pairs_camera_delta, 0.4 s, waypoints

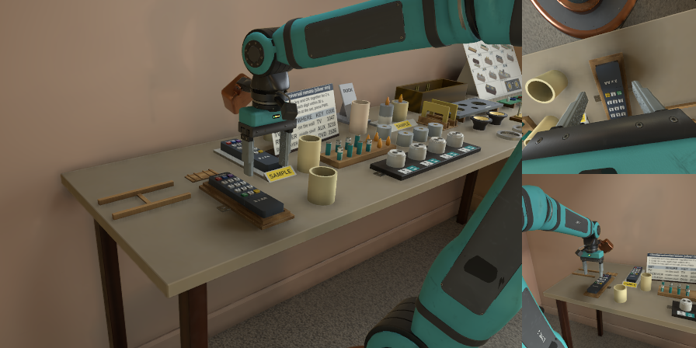R 11 -19 946, -3 92 39, -79 22 -58, 80. Camera 470, 3 -92 -39

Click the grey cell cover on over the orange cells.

position x=+0 y=-17 z=-8 rotation rx=-0.2 ry=+0.0 rz=-0.1
